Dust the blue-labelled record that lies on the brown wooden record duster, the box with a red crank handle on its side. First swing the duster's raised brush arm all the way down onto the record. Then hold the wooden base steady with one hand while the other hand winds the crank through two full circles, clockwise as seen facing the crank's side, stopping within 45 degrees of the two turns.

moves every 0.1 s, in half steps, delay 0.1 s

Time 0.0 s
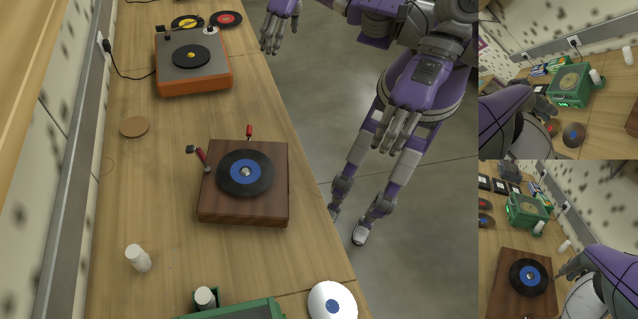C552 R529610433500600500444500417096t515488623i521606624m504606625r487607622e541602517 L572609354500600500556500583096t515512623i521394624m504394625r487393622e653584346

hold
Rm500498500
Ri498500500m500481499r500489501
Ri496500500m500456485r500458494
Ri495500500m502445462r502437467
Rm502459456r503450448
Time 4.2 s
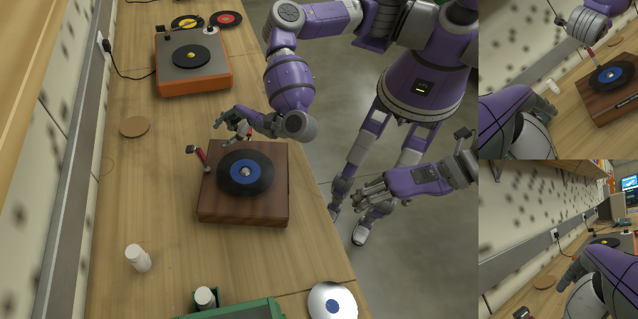C552 R486652388422562489473482594028t515516624i515577626m506543574r490540566e528605441 L575647333481598501598519500096t515512623i521394624m504394625r487393622e681619335

R482532478474548509500e539530420 L501516494500512502500
R487522485480536506500e533524440 L501510496500508500500
R490516488487524503500 L500510498500506500500
R493506494493514503500
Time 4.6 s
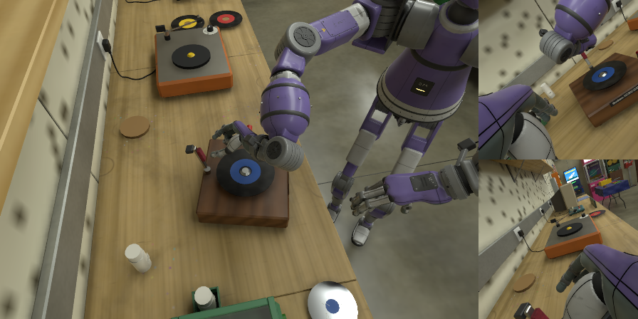C552 R482658384418556506506499600028t515516624i515577626m506543574r490540566e537612422 L576650332479598502598521492096t515512623i521394624m504394625r487393622e681622335

R498504500 L500502500
hold
R500500500
Rt500501500i500499500
R494498501
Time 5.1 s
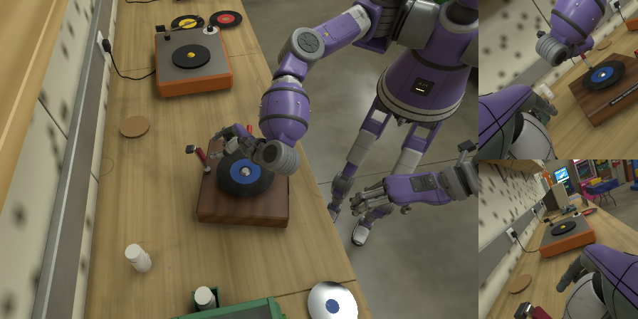C552 R482658383417556507509500600028t515516624i515577626m506543574r490540566e538613421 L576650332479598502597521491096t515512623i521394624m504394625r487393622e681622335

R483496503t500502500i500498500
R464498505
R448504505t500506499i500493499m500500499r500500499
R441512506t500503500i500496500m500501500r500499500
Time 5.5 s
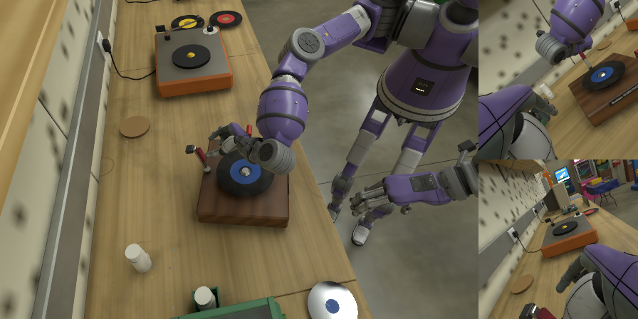C552 R478658384417556507509500600026t515518624i515575626m506543574r490540566e538613421 L576650332479598502597521491096t515512623i521394624m504394625r487393622e681622335

R446520505t500505500i500495500m500500501
R460520504t500508500i500495500m500500501
R473516500t500509500i500494500
R486510499t500503500i500494500r500501500
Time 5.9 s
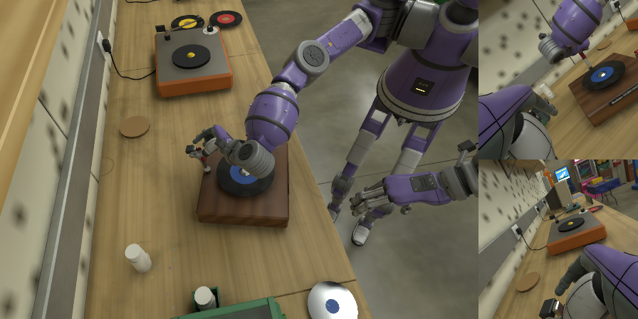C552 R467661385418556508509500600015t515526624i515568626m506543575r490540566e543620415 L576650332479598502597521491096t515512623i521394624m504394625r487393622e681622335

R492506500t500503500i500495500
R496502501t500502499i500497499m500500499
Rt501507498i501493497m500500497r500500498
Rt501510497i501490496r500500497
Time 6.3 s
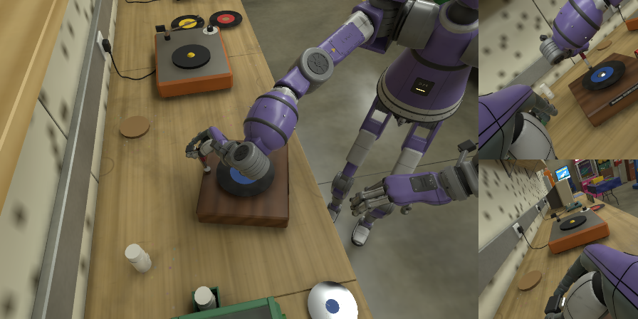C552 R465662385417556507509500600011t515528624i515565626m506543574r490540566e544622414 L576650332479598502597521491096t515512623i521394624m504394625r487393622e681622335

Ri501491497m500500497r500500497
Rt501510498i501491498m500500497r500500497
R506498499498500498500m500500497r500500497
R515494497499500496500m500500497
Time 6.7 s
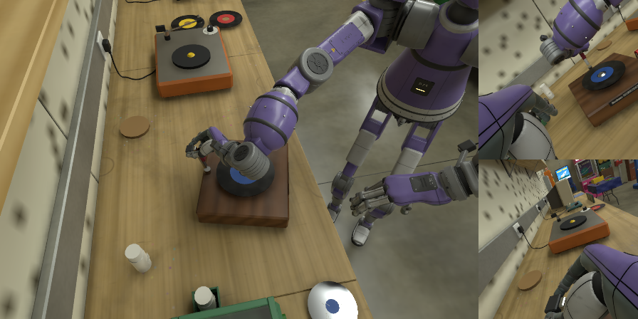C552 R465662385417556507508500600009t515529624i515564625m506544570r490540562e544622414 L576650332479598502597521491096t515512623i521394624m504394625r487393622e681622335

R529490496498500489500m500500497r500501497
R544488495499500485500
R554492495498500481500i502490497m500500497r500501497
R558500496498500481500
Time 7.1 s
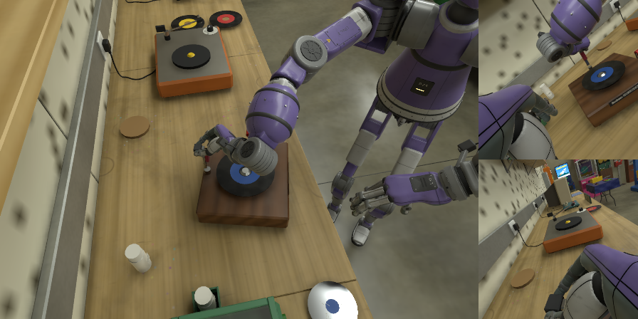C552 R472661384422562506508500600009t516530624i515564625m506544567r490541559e540616418 L576650332479598502597521491096t515512623i521394624m504394625r487393622e681622335

R556508496498500481500m500500497r500501498
R554516495500500482500
R550524494498502479500e500492500
R548532496498502479500t500509497m500501499r500501499e500498498
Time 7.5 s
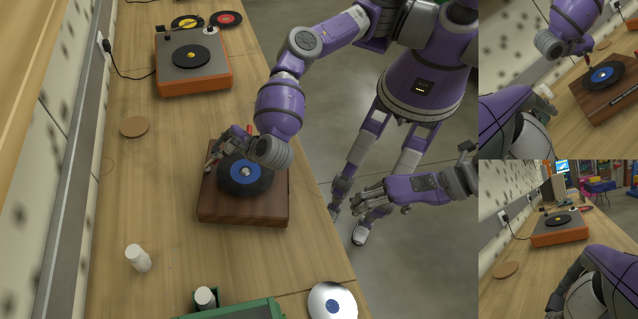C552 R484663384431572506508500600009t515530624i516564625m506544564r490542556e537613422 L576650332479598502597521491096t515512623i521394624m504394625r487393622e681622335

R540538496498500481500e500504498
R533544497500500482500
R525542497499500484500
R517540497499500485500
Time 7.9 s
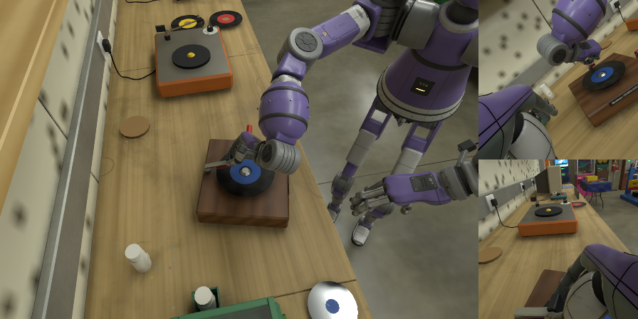C552 R492671383441580505509500600010t515529624i516564625m506545563r490543556e537613422 L576650332479598502597521491096t515512623i521394624m504394625r487393622e681622335

R511530498499500487500
R506520499498500491500
R502510498
hold
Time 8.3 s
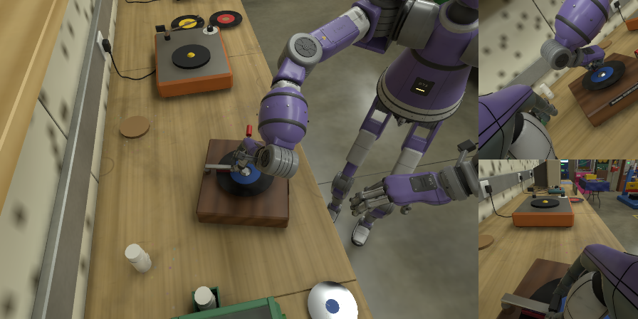C552 R494677383447584504509500600010t515529624i516564625m506545563r490543556e538616421 L576650332479598502597521491096t515512623i521394624m504394625r487393622e681622335

hold
Rt500506498i500493498
R500498500t500502500i500498500
R502486500t500499500i500501500 L498504502
R502472502t500499500 L492508507
R505452515493498494500t500498500i500502500e478450534 L483514513
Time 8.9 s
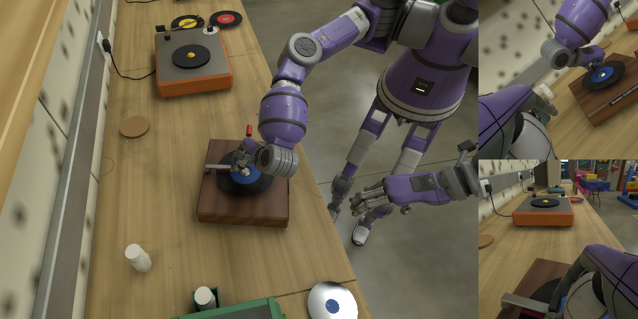C552 R494676383447585504508500600011t515529624i516565625m506545563r490543556e537616422 L575650332479598502597521492096t515512623i521394624m504394625r487393622e681622335

R511440533484496488500t500498500i500502500e458440573 L476518517
R520454568473494482500t500497500i500504500m500500501 L467524522
R529476594468492479500i500504500m500499505r500498505 L461532529
R536496610462490478500t500497500m500500506r500499505 L452540535
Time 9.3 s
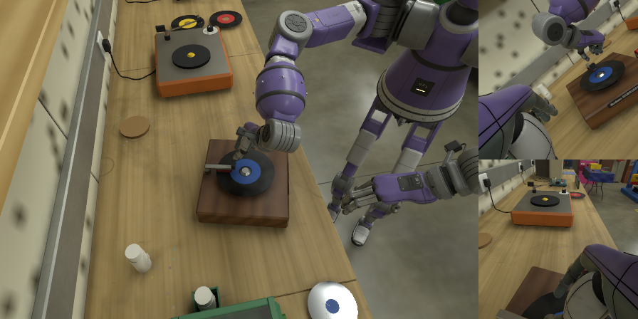C552 R497667389453588494506510599015t515526624i516567625m506545563r490543556e530606436 L571654335479598502597521491096t515512623i521394624m504394625r487393622e677624336

R541514613460490475500i499502500m500500506r500499505 L445548539
R542528617459490473500m500500506r500499505 L435556545
R539536613461490471500m500499505r500499505 L431560547e437524519
R538546608461490473500r500499504 L428564548e434526523
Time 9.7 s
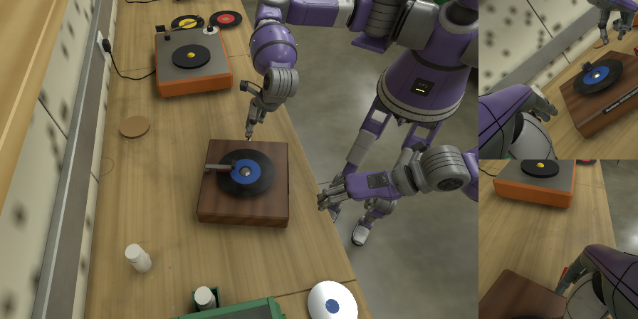C552 R506668410469589466502536593019t515523624i515571625m506544570r490541562e523608474 L560664343480598502598520491096t515512623i521394624m504394625r487393622e667628337

R536554598462490476500m500500502 L433562545e435528527
R532556582468490479500 L442560541e443530529
R522550562473492482500 L452546533e451522526
R514542540481494486500 L466536524
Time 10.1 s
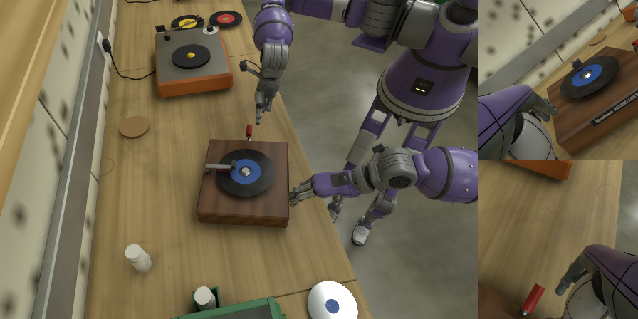C552 R514678430487580442504559580019t515523624i515571625m507543574r490540566e534615507 L546676353480598502598520491096t515512623i521394624m504394625r487393622e653634343

R507532526486496491500 L476526515
R503518513 L488512508
hold
L500500500
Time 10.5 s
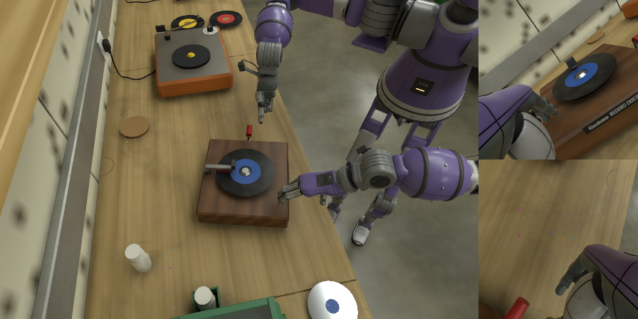C552 R516685435494574433506567574019t515523624i515571625m507544574r490540566e540617517 L540682356480598502597521491096t515512623i521394624m504394625r487393622e648637346

hold
hold
Rt509504501i500508501m500500503
Rt535520496i499532497m499504523r500499513
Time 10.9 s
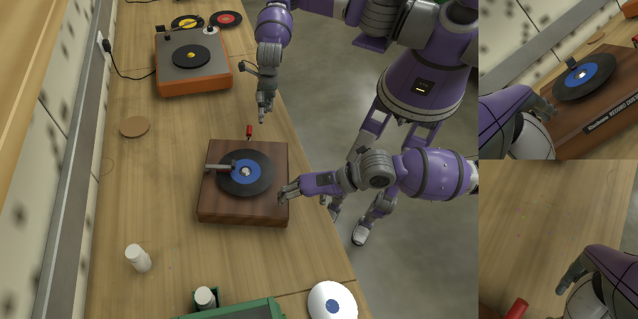C552 R516685435494574433506567574019t515523624i515571625m507544574r490540566e540617517 L540682356479598502597521491096t515512623i521394624m504394625r487393622e648637346

Rt550540481i504551487m496541549r498517543
Rt541556464i507558474m496594534r494566551
Rt508561456i510536479m497599505r493599520
Rt489544467i508516488m503564481r495581491
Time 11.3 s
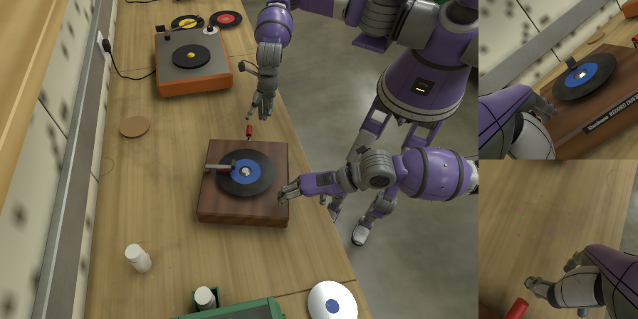C552 R516685435494574433506567574029t566560607i518623614m502585625r488559611e540617517 L540682356479598502597521491096t515512623i521394624m504394625r487393622e648637346

Rt493520482i505507493m503520486
Rt496505496i500497504m502504496r500510491
Rt499489508i493470521m500469516r500488508
Rt490475514i490436529m500418509r503439516
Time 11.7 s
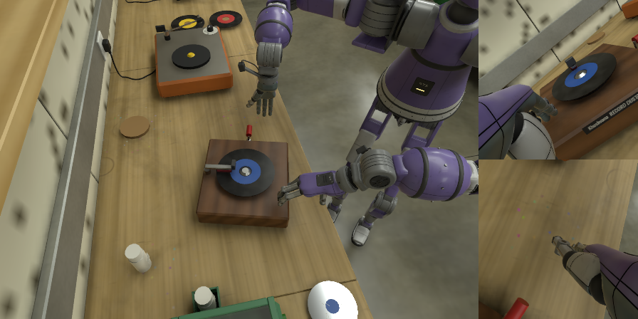C552 R516685435494574433506567574028t561601574i526641600m504648607r483640603e540617517 L540682356479598502597521491096t515512623i521394624m504394625r487393622e648637346

Rt479461510i494421517m501404476r506407488
Rt467455497i499440503m502434455r507422455
Rt474467495m502476463r503463450
Rt486483495i500494498m501495486
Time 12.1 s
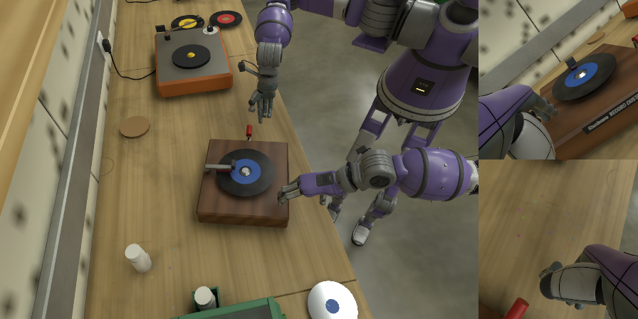C552 R516685435494574433506567574000t538564587i517557627m505548593r489547594e540617517 L540682356479598502597521491096t515512623i521394624m504394625r487393622e648637346

Rt492494497i499500500m500498493
Rt495498497m500499495r500500497
R499504494t498499498i500499500m500500496 L500508500
R497508485t499499498 L500518500
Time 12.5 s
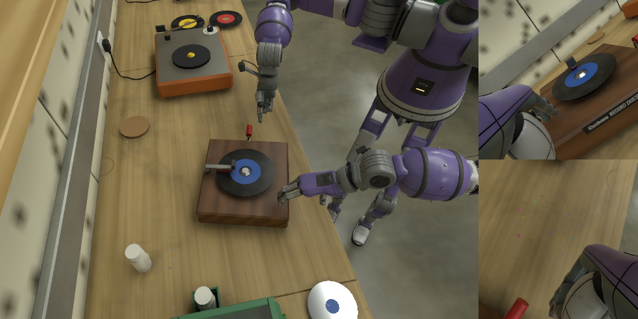C552 R516685435494574433506567574000t523545582i517549625m506543576r490540567e540617517 L540682356479598502597521491096t515512623i521394624m504394625r487393622e648637346

R492514472500500498500t499500499 L500532500
R487516465t499500499 L500542498
R486512470 L500542498
R485506483 L500532500
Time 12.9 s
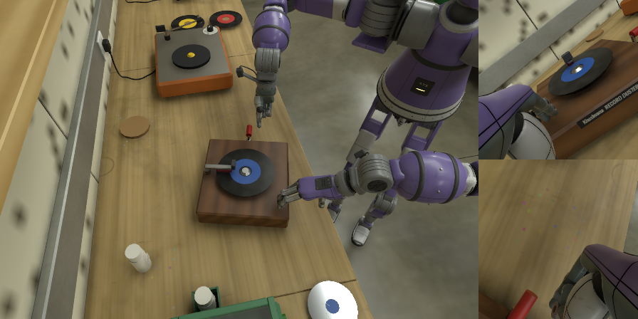C552 R514687431495575434507567574000t521544581i517548625m506544575r490540566e536616511 L540687356479598502597521491096t515512623i521394624m504394625r487393622e648640347

R489500494 L500520500
L502520500
hold
L500518500m500502502
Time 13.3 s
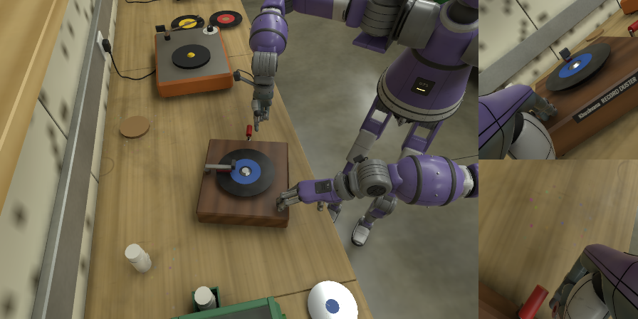C552 R513688428494574434506567574000t521544580i517548625m506544575r490540566e535616509 L540690356477597502597523491096t515512623i521394624m504392624r487393622e648642348

Lm500503502
Lm500504502
Lm500505502
Lm500505503
Lm500506503
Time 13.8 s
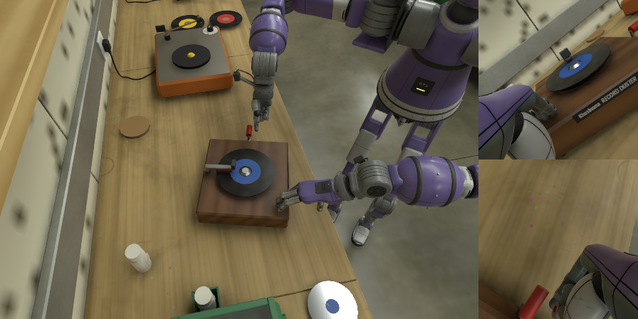C552 R513688428494574433506567574000t521544580i517548625m506544575r490540566e535616509 L540690356476597502597524491096t515512623i521394624m504391625r487393622e649642348

R496502499 Li500501500
Lm500506502
hold
R498500498 Lm500507502
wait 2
R494500499 Lm500508502
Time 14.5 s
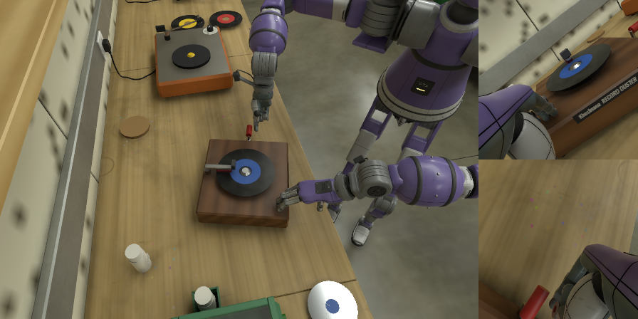C552 R512688428494574433506567574000t521544580i517548625m506544575r490540566e535616509 L540690356475597502597525491096t515512623i521395624m504392625r487393622e649642348

R488500499
R482500500
R477498501 Lm500508502
R473498502 Lm500509502
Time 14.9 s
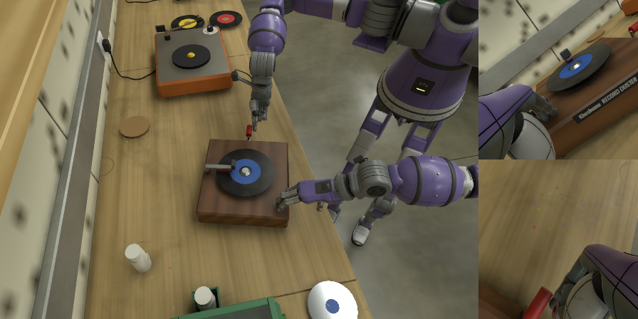C552 R510688428495574433506567574000t521544580i517548625m506544575r490540566e534616508 L540690356475597502597525491096t515512623i521395624m504392625r487393622e649642348

R465502503
R461508502i500499500
R461516502
R465526503 Lm501510503
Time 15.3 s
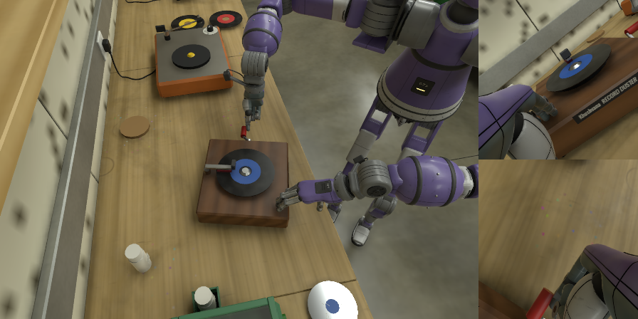C552 R504688429495574433507567574000t521544580i517549625m506544575r490540566e534616507 L540690356475597502597525491096t515512623i521395624m504392625r487393622e648642348

R473536502
R484542501
R496544499i500502501
R509542498 Lm500510502
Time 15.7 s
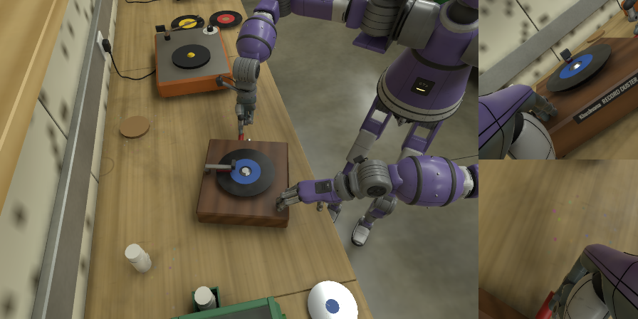C552 R499694429495574433506567574000t521544580i518545624m506544575r490540566e532616504 L540690356475597502597525491096t515512623i521395624m504393625r487393622e649642348

R521538498i499503501
R531530496i499504501 Lm500511502
R536520495
R540508494
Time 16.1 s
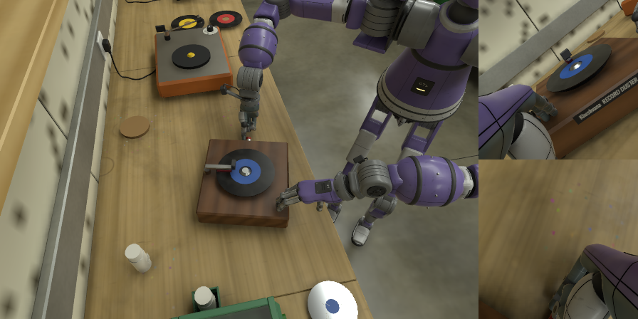C552 R503702429494574433506567574000t521544580i517547624m506544575r490540566e531617502 L540690356475597502597525491096t515512623i521395624m504393625r487393622e649642348

R540498496i499504501
R540486496
R534476495
R526466493i499505502
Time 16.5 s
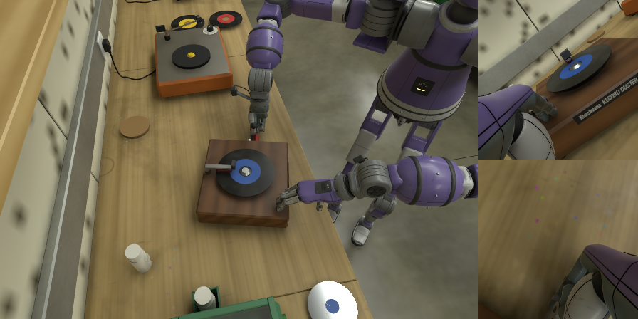C552 R511702429494575434506567574000t521544580i517546624m506544575r490540566e532617504 L540690356475597502597525491096t515512623i521395624m504393625r487393622e648642348

R513460495i499505502
R501456496i500502501
R490458498i500499500 Lm501511502
R478460499i501496499
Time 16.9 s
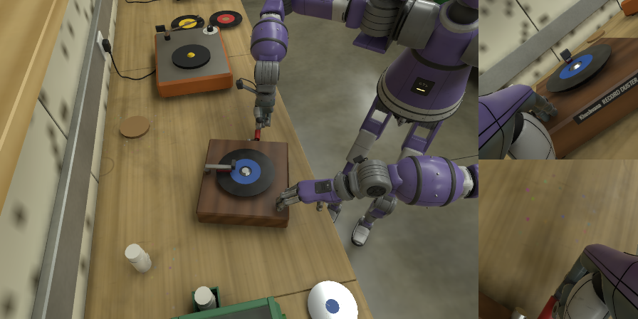C552 R514694428494575434507567574000t521544580i516554626m506544575r490540566e534616507 L540690356475597502597525491096t515512623i521395624m504393625r487393622e648642348

R467470501i501494498
R459480501i501493498
R455492501i501493498
R454504503i501492497
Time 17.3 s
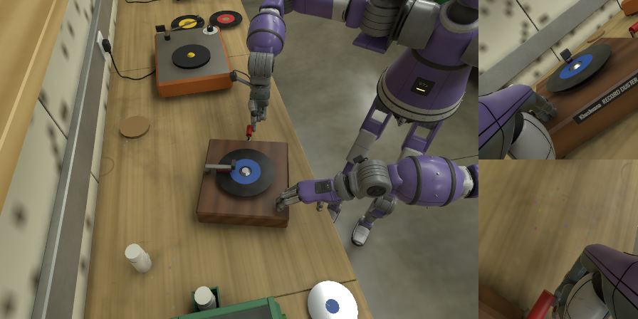C552 R509688429495574433506567574000t521544580i517552626m506544575r490540566e534616508 L540690356475597502597525491096t515512623i521395624m504393625r487393622e648642348

R458516503i500497499
R465526503i500498499
R473536502i500501500 Lm501512501
R485542501
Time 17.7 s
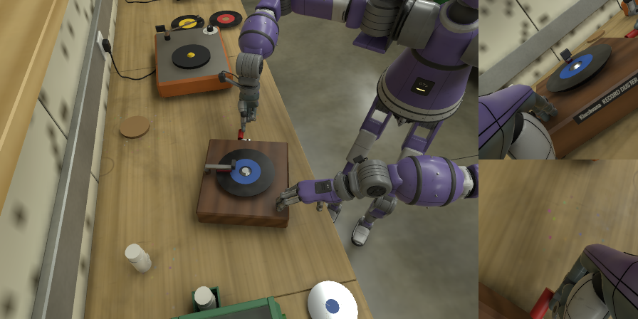C552 R501690429495574433506567574000t521544580i518546624m506544575r490540566e533616505 L540690356475597502597525491096t515512623i521395624m504393625r487393622e648642348

R496544499i499502501
R508542500i499504502 Lm500512502
R521538498i499504502
R531530496
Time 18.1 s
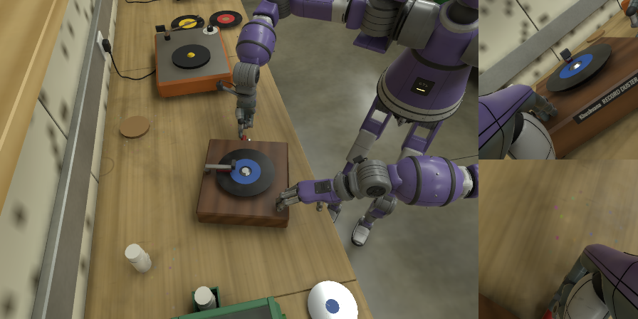C552 R500699429494574433506567574000t521544580i518545623m506544575r490540566e531617503 L540690356476597502597524491096t515512623i521395624m504393624r487393622e648642348

R536520495 Lm501513503
R540510496i500502501
R542498497
R540486496i499502501
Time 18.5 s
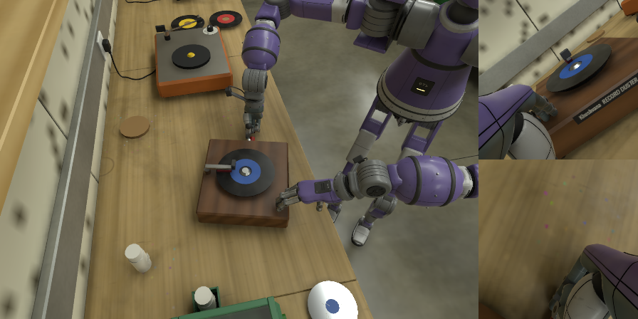C552 R507703429494574433506567574000t521544580i517547624m506544575r490540566e531617503 L540690356476597502597525491096t515512623i521395624m504393625r487393622e648642348

R534476495i499503501
R526466495
R513460497
R503458497
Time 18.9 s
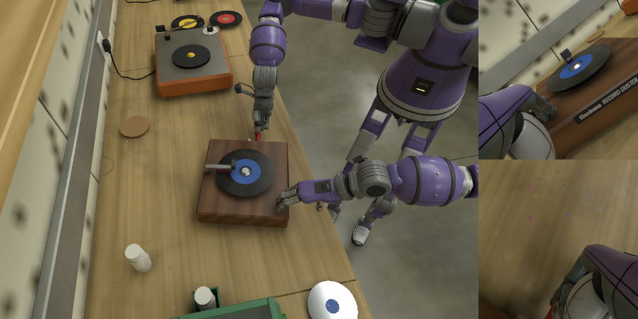C552 R514699428494575434506567574000t521544580i516552626m506544575r490540566e533617506 L540690356475597502597525491096t515512623i521395624m504393625r487393622e648642348

R490460498i500497499
R482464498
R476472499 Lm500513503
R478482499
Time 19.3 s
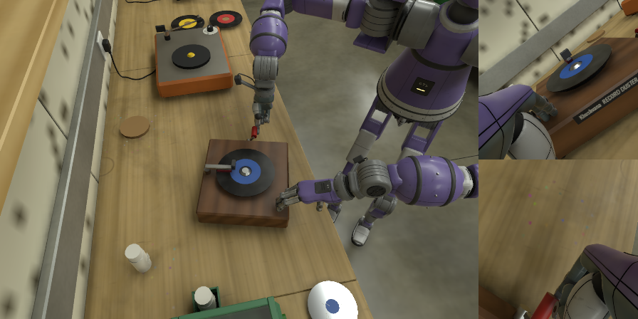C552 R513690428494574433507567574000t521544580i516553626m506544575r490540566e534616508 L540690356475597502597525491096t515512623i521395624m504393625r487393622e648642348

R484492501i500496499
R492498500i501495499
Ri501495498
Ri501495498 Lm501513502
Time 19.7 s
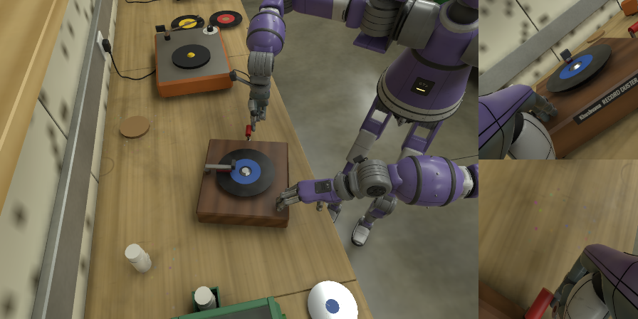C552 R510688428495574433506567574000t521544580i517549625m506544575r490540566e534615508 L540690356475597502597525491096t515512623i521395624m504393626r487393622e648642348

Ri501495498
R502502502i500497499 L504514499
R508500510 L504504499
R514490519i500501501 L506484499
R518470530i499504502 L511456498
